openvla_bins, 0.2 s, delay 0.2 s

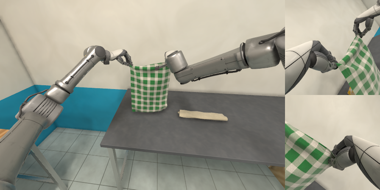R 167 -186 722, 20 30 93, -4 -95 31, 0, tips 18 49 132, 25 60 135, 7 58 134, -11 55 131. L -86 -199 748, 49 46 74, -59 80 -10, 0, tips 18 -50 134, 25 -60 137, 6 -53 135, -12 -52 131. Base. Head 6 30. Camera 1413, 0 -86 -51

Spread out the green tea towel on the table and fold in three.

126 146 122 128 128 128 0 128 128 128 128 128 128 128 128 128 128 128 128 127 146 121 125 132 133 0 129 124 126 128 131 126 128 130 127 128 128 128 128 128 128 128 128
